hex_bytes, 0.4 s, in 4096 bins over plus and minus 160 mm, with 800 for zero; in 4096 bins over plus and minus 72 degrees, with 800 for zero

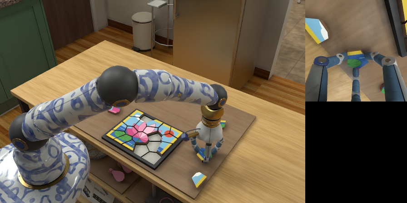R 172 800 709, -1 100 0, 13 0 99, 45, tips 0 -31 146, 27 16 146, -26 14 146. Base. Camera 828, -1 62 78, 100 2 0

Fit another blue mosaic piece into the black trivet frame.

9827F86A97E481F7B2CA1800800800800800800800800800800800800
